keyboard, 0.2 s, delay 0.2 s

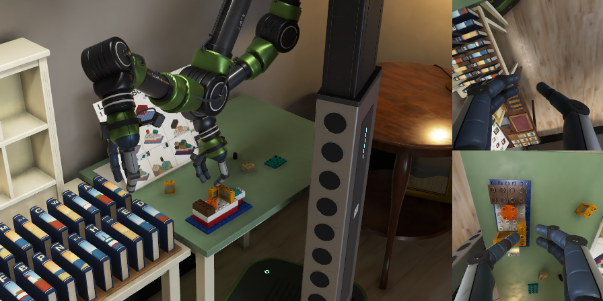R -37 1116 1694, -5 100 7, -78 -8 62, 24, tips 0 -21 145, 12 20 146, -12 21 146. L -190 739 1122, 0 100 0, 42 0 -91, 28, tips 0 23 145, 12 -22 147, -12 -21 146. Base. Camera 1967, 0 51 86, 100 -1 0

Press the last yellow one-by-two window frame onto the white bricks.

R> a12 r5 w9 q12 L> a1
